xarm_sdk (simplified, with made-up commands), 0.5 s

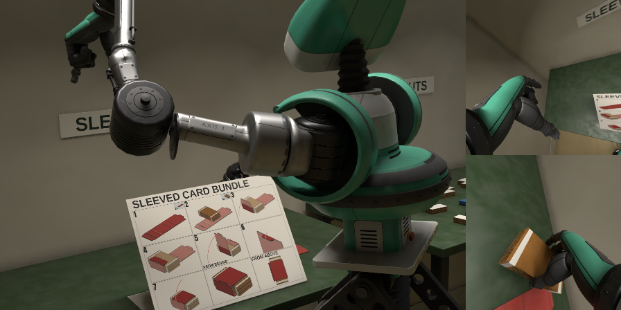R 573 -369 76, 8 -19 -98, 93 36 1, 55, tips 15 -2 125, 16 90 126, 6 45 63, -10 43 56, -22 42 51. L 502 211 563, 0 0 -100, -100 0 0, 72, tips 15 12 123, 15 -105 124, 6 -43 75, -10 -40 66, -21 -39 59. Base. Camera -312 1149 634, 46 -86 -20, -88 -47 -4
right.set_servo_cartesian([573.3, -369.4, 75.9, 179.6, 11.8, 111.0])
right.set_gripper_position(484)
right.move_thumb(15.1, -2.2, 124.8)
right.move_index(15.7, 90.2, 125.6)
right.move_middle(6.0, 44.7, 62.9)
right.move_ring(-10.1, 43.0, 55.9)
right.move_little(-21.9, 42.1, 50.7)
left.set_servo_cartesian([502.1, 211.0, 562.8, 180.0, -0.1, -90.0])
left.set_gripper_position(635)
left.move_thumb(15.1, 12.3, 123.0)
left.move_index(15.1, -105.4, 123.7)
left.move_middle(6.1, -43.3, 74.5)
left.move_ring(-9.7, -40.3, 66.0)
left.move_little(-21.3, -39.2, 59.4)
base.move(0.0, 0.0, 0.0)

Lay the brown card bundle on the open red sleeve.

right.set_servo_cartesian([508.0, -396.7, 80.6, 179.7, 11.6, 89.1])
right.set_gripper_position(349)
right.move_thumb(15.3, 19.3, 125.7)
right.move_index(16.1, 69.1, 125.2)
right.move_middle(6.0, 44.2, 63.1)
right.move_ring(-10.4, 42.6, 56.1)
right.move_little(-21.2, 41.3, 51.2)
left.set_servo_cartesian([501.9, 211.1, 563.1, 180.0, -0.1, -90.0])
left.set_gripper_position(636)
left.move_thumb(15.1, 12.0, 123.1)
left.move_index(15.0, -105.7, 124.2)
left.move_middle(6.0, -43.2, 73.9)
left.move_ring(-9.7, -40.5, 65.9)
left.move_little(-21.1, -39.1, 59.3)
base.move(0.0, 0.1, 0.0)
